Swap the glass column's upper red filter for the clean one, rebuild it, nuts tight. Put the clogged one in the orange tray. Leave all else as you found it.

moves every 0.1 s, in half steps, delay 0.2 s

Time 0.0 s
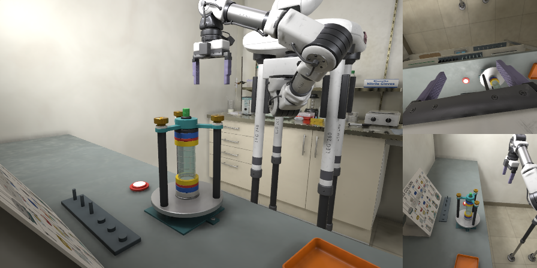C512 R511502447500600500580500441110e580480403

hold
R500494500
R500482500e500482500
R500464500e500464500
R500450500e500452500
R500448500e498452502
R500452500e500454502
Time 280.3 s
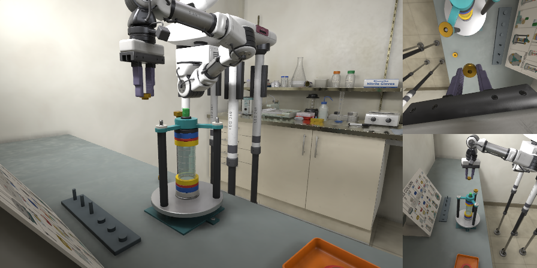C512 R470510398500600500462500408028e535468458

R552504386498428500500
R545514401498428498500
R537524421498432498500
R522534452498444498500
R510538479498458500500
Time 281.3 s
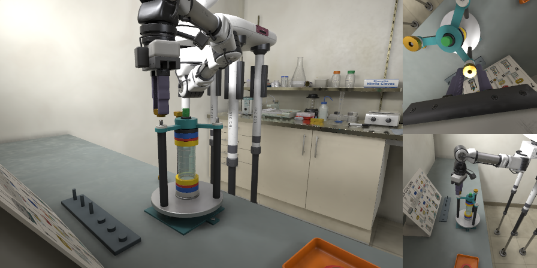C512 R484517369500600500544500410028e523472450

R500504500500488500500
R500506500500478500500
R500508502500482500500
R500508502
R500508500
R500508498
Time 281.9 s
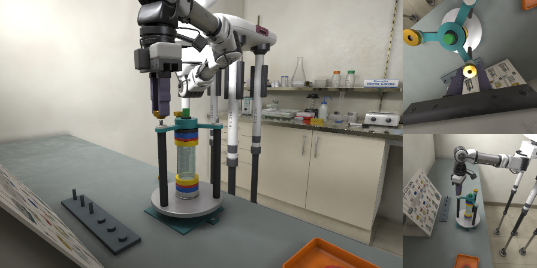C512 R484518369500600500554500416028e524473450

R500508500
R500508500
R500506500
hold
hold
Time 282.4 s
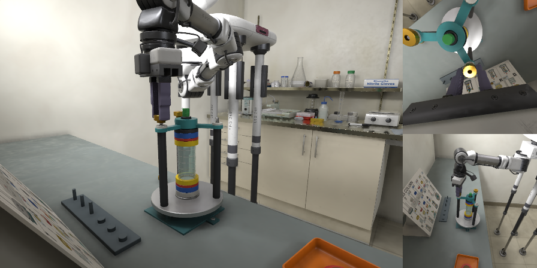C512 R484520369500600500554500416028e524473450

R500502500500546500500
R500502500498592500500
R500502500498614500500
R500502500498616500500
R500502500498616500500
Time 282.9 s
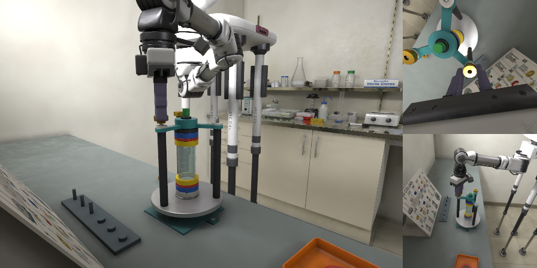C512 R484520369500600500505500400028e524475449

R500502500498616500500
R500502500498616500500
R500502498498616500500
R500502498498616500500
R500502498498616502500
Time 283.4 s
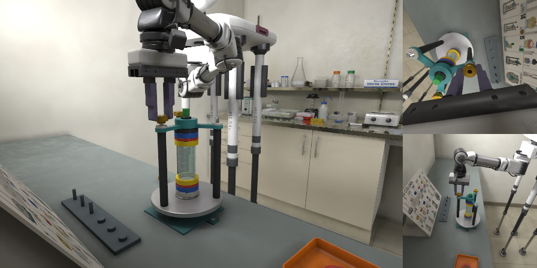C512 R484520369500600500417501444028e524477448

R500502498498616502500
R500502498498616502500
R500502498498616502500
R500502498498616502500
R500502498500616500500
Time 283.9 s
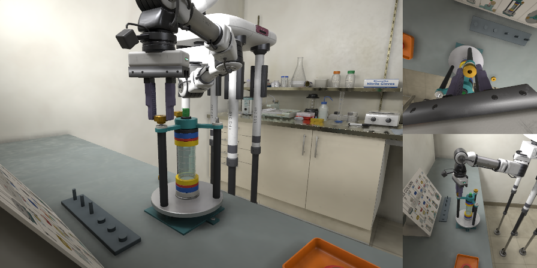C512 R484520369500600500410500543028e525479448

R500502498500616500500
R498502500498614500500
R500502500498614500500
R500502500500616500500
R500502500500616500500
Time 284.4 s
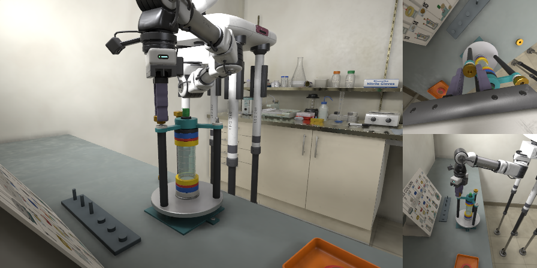C512 R484521369500600500490500600028e525481447

R500502500498616500500
R500502500498616500500
R500502500498616500500
R500502500498616500500
R500502500498616500500
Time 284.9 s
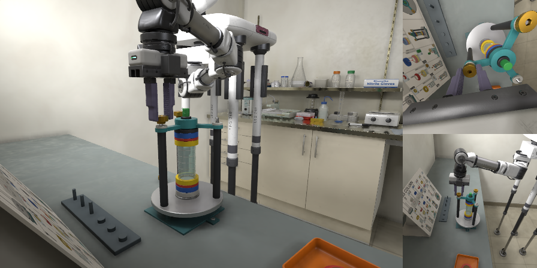C512 R484521369500600500581500559028e525483447

R500502500500608500500
R500502500500570500500
hold
hold
hold
